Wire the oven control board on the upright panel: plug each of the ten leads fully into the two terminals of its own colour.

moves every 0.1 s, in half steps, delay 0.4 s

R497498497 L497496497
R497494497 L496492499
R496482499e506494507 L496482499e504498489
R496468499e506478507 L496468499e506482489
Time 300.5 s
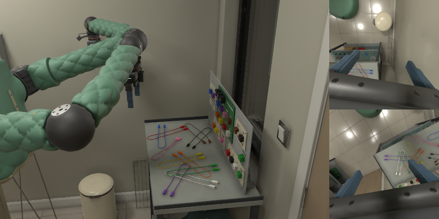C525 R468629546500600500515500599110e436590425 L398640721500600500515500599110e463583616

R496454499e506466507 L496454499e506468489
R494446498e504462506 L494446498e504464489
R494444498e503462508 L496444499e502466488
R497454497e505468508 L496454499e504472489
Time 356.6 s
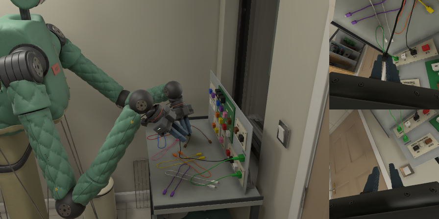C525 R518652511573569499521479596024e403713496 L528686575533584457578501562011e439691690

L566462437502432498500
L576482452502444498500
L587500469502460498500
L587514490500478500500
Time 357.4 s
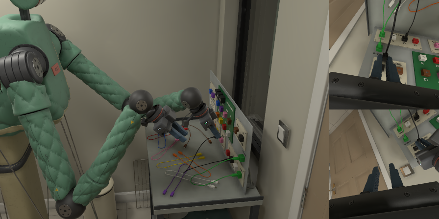C525 R518652511573569499521479596024e403713496 L558674548554584503494500600011e455677637

L502498504
hold
hold
hold
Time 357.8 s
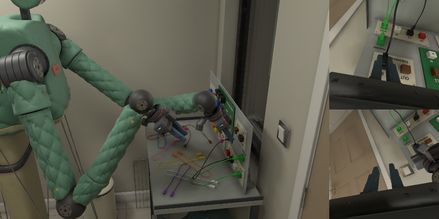C525 R518652511573569499521479596024e403713496 L570677548555584505491501600011e459671634

hold
hold
L496494504
hold
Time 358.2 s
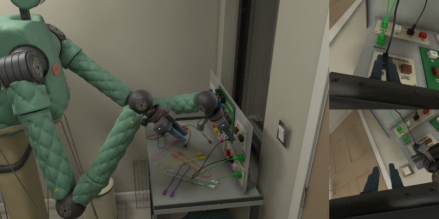C525 R517652511573569499521479596024e403713496 L571677548555584504491500600011e459671634

L498496504
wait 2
L500496504
L505496506
L507496507
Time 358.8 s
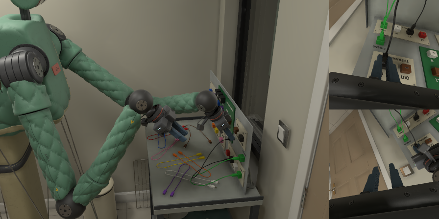C525 R518652511573569499521479596024e403713496 L571677549555584505491500600011e459671635

L508496505
L508498503
L508498503502500498500
L508496505
L508496505500500498500
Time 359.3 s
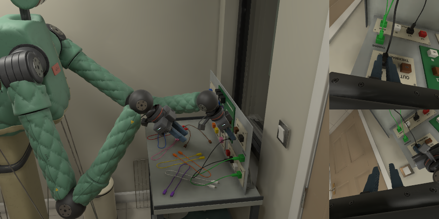C525 R518652511573569499521479596024e403713496 L572677549554584505491500600011e460671635

L508496505
hold
hold
hold
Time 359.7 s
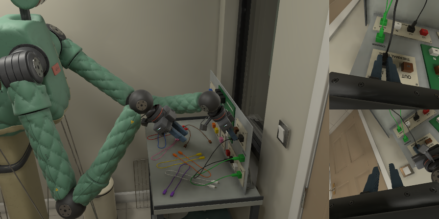C525 R518652511573569499521479596024e403713496 L574677550555583505491499600011e461669634

L510496503
L514496503
L518496504
L524496504
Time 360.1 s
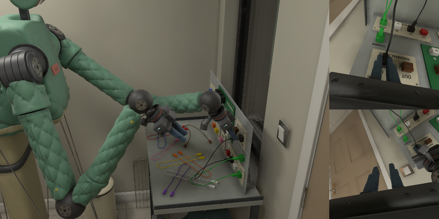C525 R517651511573569499521479596024e403713496 L575677550554584505491499600011e461669634

L524496504499500492500
L528496506
hold
hold
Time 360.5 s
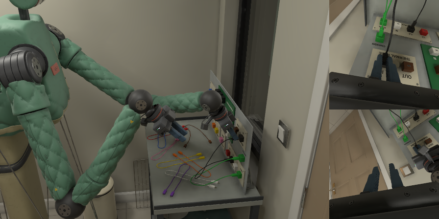C525 R517651511573569499521479596024e403713496 L575677550553584505491499600011e461668633

L510496503
L502496502499500494500
L496496502
L492496503500500498500
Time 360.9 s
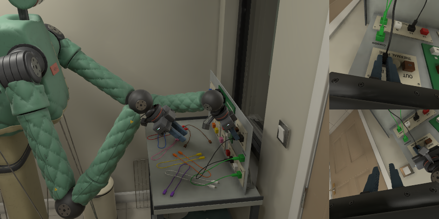C525 R517651511573569499521479596024e403713496 L576677550553585505491500600011e462667633

hold
hold
hold
hold
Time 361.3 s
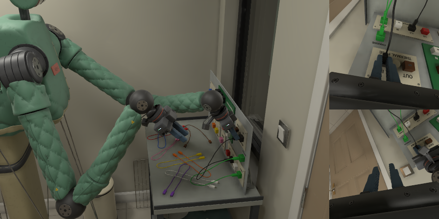C525 R518652511573569499521479596024e403713496 L576677550554584505491500600011e461668633

L496494504500500500500
hold
hold
hold
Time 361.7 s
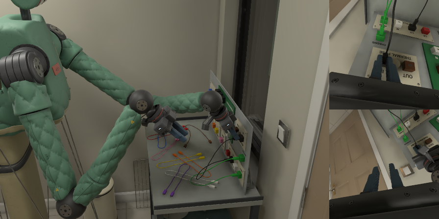C525 R518652511573569499521479596024e403713496 L576677550555583505491500600011e461669634

L494494501500500500526
hold
hold
L496496504
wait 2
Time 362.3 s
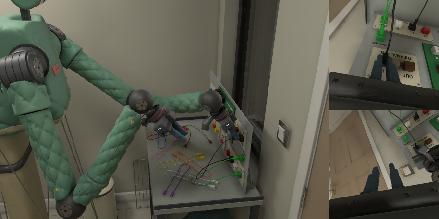C525 R518652511573569499521479596024e403713496 L576677550555583505491500600011e461669634

hold
L488492501
L474488500
L450482500
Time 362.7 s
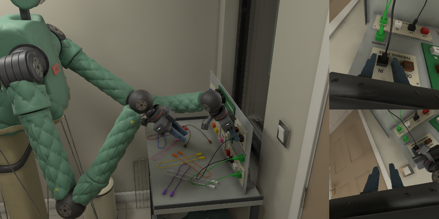C525 R517652511573569499521479596024e403713496 L576677550555583505491500600037e461669634

L428476502
L408480520500504500500
L398492545500510502500e467552555
L403514574500514502500e459560583
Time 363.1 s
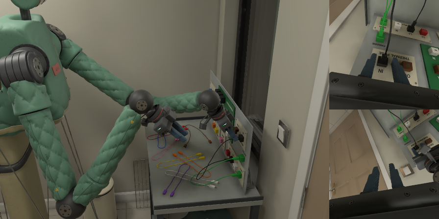C525 R518652511573569499521479596024e403713496 L573676550555583505491500600037e460670634

L418532591500518502500e451560598
L425546598500520500500e445558604
L427548596500518500500e441554605
L435550599500520502500
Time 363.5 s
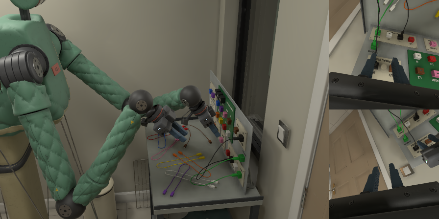C525 R517652511573569499521479596024e403713496 L553673556555583502496500600037e454680642

L449552608502522502500
L470554614500522500500
L490554618500520500500
L518552614500520502500
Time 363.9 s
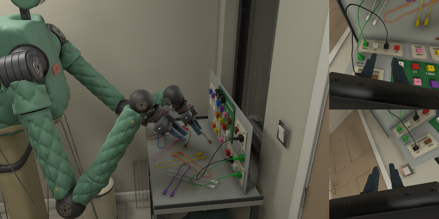C525 R518652511573569499521479596024e403713496 L537683576555583494510500599037e441693665

L543548608500520502500e482480589
L557546605500518500500e493472580
L561544604500518500500
L559544603500518500500
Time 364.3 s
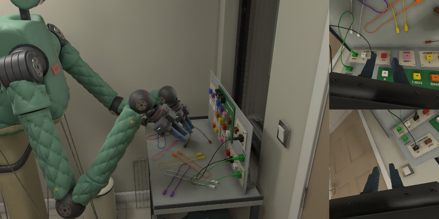C525 R517651511573569499521479596024e403713496 L532695600553584486526500597037e427700690

L557544607500518500500
L552554601500518500500
L548566591500516500500
L543568564500510498500
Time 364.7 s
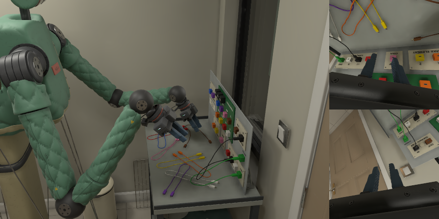C525 R518652511573569499521479596024e403713496 L545705622550584479539500592037e424695708

L539566537500506498500
L527552516
L512532505
L500516500
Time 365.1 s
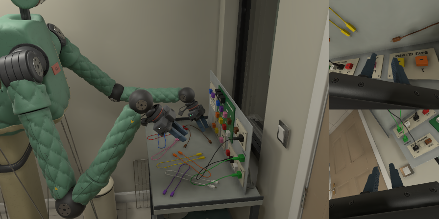C525 R518651511573569499521479596024e403713496 L557719643546584472550500586037e423690719

hold
hold
L498496500
hold
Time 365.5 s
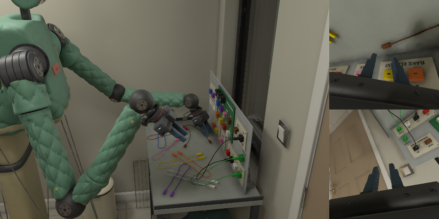C525 R518652511573569499521479596024e403713496 L562729646546584472552500585037e423690718

hold
hold
L498496498
L498496496
hold
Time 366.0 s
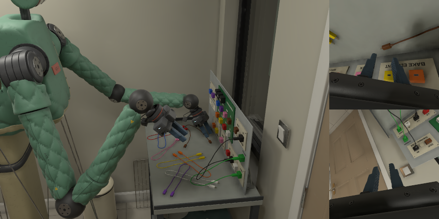C525 R518652511573569499521479596024e403713496 L562730646546584472552500585037e423690718

hold
hold
L500502502
L502508500
L504518498
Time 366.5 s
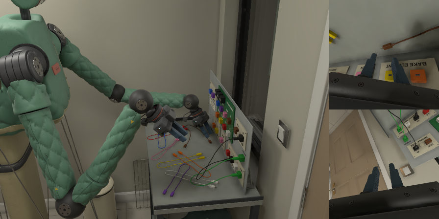C525 R518651511573569499521479596024e403713496 L562730645546584472552500585037e423691717

L508526499
L508532499500502500500
L504530500
L500522500
L498512500
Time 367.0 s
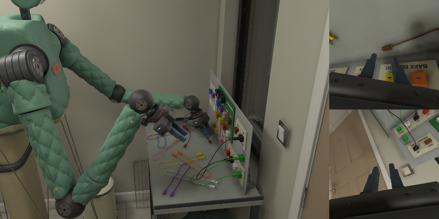C525 R518652511573569499521479596024e403713496 L563732645546584472552500585037e424691716

L498504500
hold
hold
L498496502
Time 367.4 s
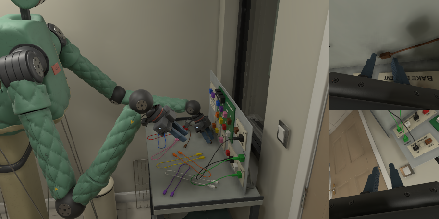C525 R518652511573569499521479596024e403713496 L565739645546584471553500585037e424692714

hold
hold
L498496504
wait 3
L498498500500500500464
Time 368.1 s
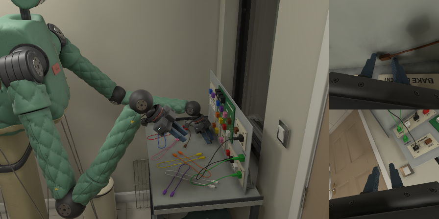C525 R518652511573569499521479596024e403713496 L565740645546584471553500585037e424692714

hold
hold
hold
hold
hold
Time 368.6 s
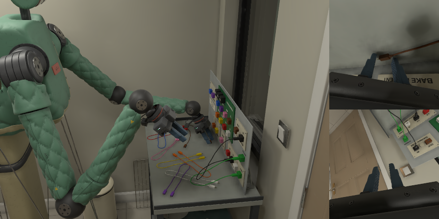C525 R518652511573569499521479596024e403713496 L565740645546584471553500585037e424692714

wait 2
L490494501
L482492498
L468490497
L453488492
L437488487
L428486478
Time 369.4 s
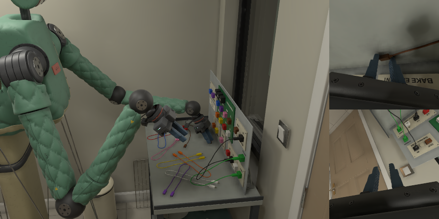C525 R518652511573569499521479596024e403713496 L564740645546584471553500585025e424692714

L424486473
L422486471
L420488471
L422490471498500500500
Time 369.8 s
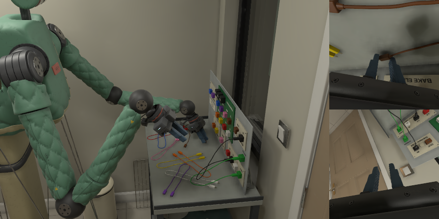C525 R518652511573569499521479596024e403713496 L555738643546584472553500585025e417694718

L424494471
L428500474
L440512479
L453520484
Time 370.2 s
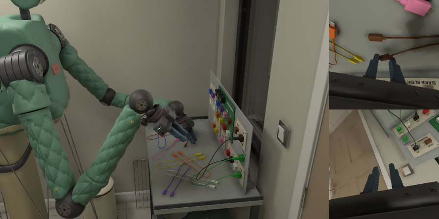C525 R518651511573569499521479596024e403713496 L538735637546584472553500585025e407698721

L471516491
L482510494
L490504497
L496500500
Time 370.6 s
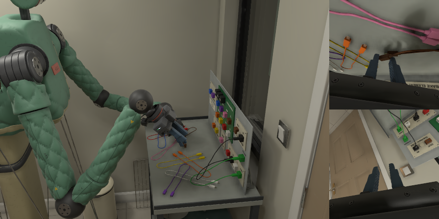C525 R517651511573569499521479596024e403713496 L523736632546584471553500585025e397701723

hold
hold
L498496502500500500512
hold
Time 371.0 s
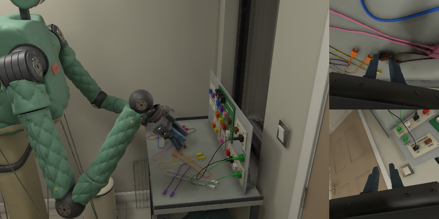C525 R518652511573569499521479596024e403713496 L519739630546584471553501585025e394703723

hold
L498498500
hold
hold
L498496500
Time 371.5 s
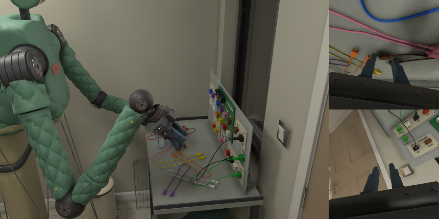C525 R518651511573569499521479596024e403713496 L519739630546584471553501585037e394703723

L496488502
L494478503
L489464507
L487454509
L489460507
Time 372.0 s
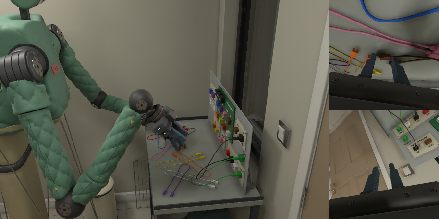C525 R518652511573569499521479596024e403713496 L519739630546584471553501585037e394703723

L492472505
L496486502
hold
hold
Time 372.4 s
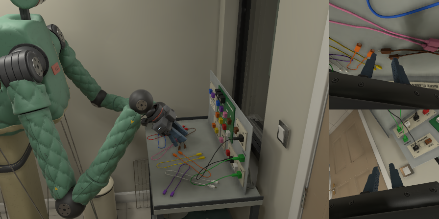C525 R518652511573569499521479596024e403713496 L517732631546584471553501585037e394701725

hold
hold
hold
hold
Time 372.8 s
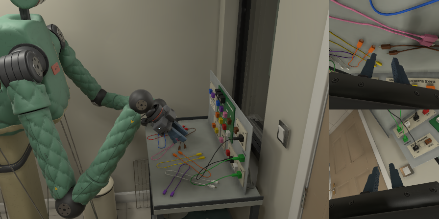C525 R518652511573569499521479596024e403713496 L517729632546584471553501585037e394701726

L496498500
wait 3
L500496500e503508486
Le489526463
Le477540442
L496498500e472544433
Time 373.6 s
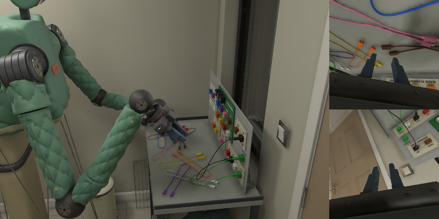C525 R518652511573569499521479596024e403713496 L516729632546584471553501585037e394701726

Le472542429
Le474540426
Le477538422
Le477536420
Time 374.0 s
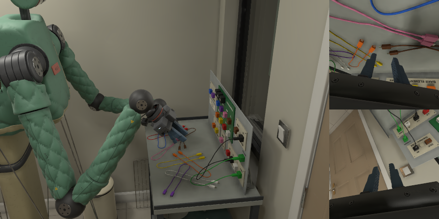C525 R518651511573569499521479596024e403713496 L517729632546584471553501585037e390706720

Le479532418
Le481528416
Le483524414
Le485522412
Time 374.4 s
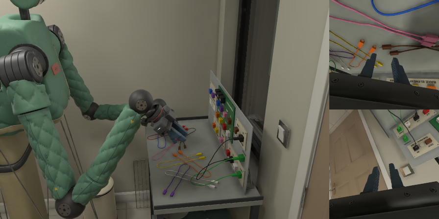C525 R518652511573569499521479596024e403713496 L516729631546584471553501585037e383714705

Le493514437
hold
hold
hold
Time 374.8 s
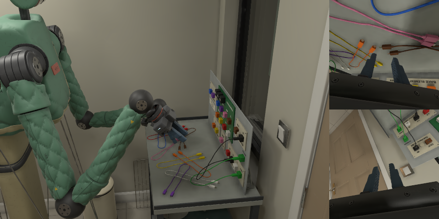C525 R518652511573569499521479596024e403713496 L517729631546584471553501585037e377721687

L498486502500500500486
L498472502
L500450502500504500500
L500434502500514500500
